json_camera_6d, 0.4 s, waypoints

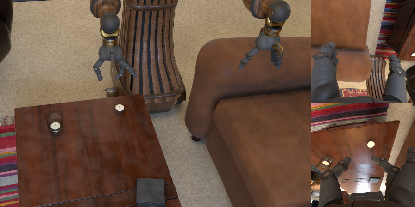R -186 -111 1640, -6 84 55, 97 -8 23, 50, tips 0 -40 145, 23 100 131, 0 28 145, -23 100 131. L 395 -152 1529, -11 70 71, -96 12 -26, 126, tips 0 76 145, 23 -74 147, 0 -74 147, -23 -74 147. Camera 1267, 11 -70 -71
{"right": {"position": [-0.186, -0.111, 1.640], "rotation": [-0.239, -0.542, 0.806, 0.969, -0.084, 0.231], "gripper": 0.050, "thumb": [0.000, -0.040, 0.145], "index": [0.023, 0.100, 0.131], "middle": [0.000, 0.028, 0.145], "ring": [-0.023, 0.100, 0.131]}, "left": {"position": [0.395, -0.152, 1.529], "rotation": [0.264, 0.709, -0.654, -0.959, 0.116, -0.260], "gripper": 0.126, "thumb": [0.000, 0.076, 0.145], "index": [0.023, -0.074, 0.147], "middle": [0.000, -0.074, 0.147], "ring": [-0.023, -0.074, 0.147]}}

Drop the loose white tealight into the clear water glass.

{"right": {"position": [-0.152, -0.010, 1.700], "rotation": [-0.226, -0.437, 0.871, 0.973, -0.068, 0.219], "gripper": 0.064, "thumb": [0.000, -0.042, 0.145], "index": [0.023, 0.103, 0.129], "middle": [0.000, 0.040, 0.147], "ring": [-0.023, 0.103, 0.129]}, "left": {"position": [0.395, -0.151, 1.529], "rotation": [0.264, 0.709, -0.654, -0.958, 0.116, -0.261], "gripper": 0.126, "thumb": [0.000, 0.076, 0.145], "index": [0.023, -0.074, 0.147], "middle": [0.000, -0.074, 0.147], "ring": [-0.023, -0.074, 0.147]}}
